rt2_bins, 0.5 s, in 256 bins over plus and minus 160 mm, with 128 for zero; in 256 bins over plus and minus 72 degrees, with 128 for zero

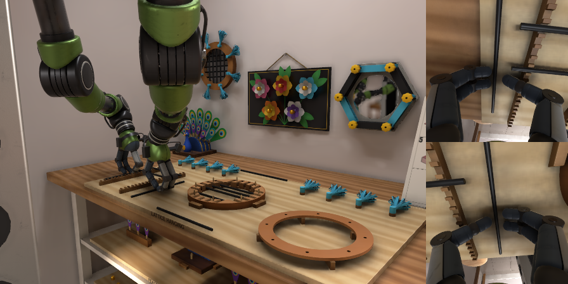R 377 238 753, 0 -3 -100, 1 -100 3, 16, tips 0 -17 129, 12 17 131, -12 17 131. L 415 456 753, 0 3 -100, 0 -100 -3, 16, tips 0 17 129, 12 -17 131, -12 -16 131. Base. Camera -182 -543 1048, 70 70 -17, 70 -71 -2

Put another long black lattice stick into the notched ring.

0 129 128 129 128 128 128 241 128 131 128 128 124 128 128 124 128 128 133 129 129 128 131 219 128 128 128 128 128 128 128 128 128 128 128 128
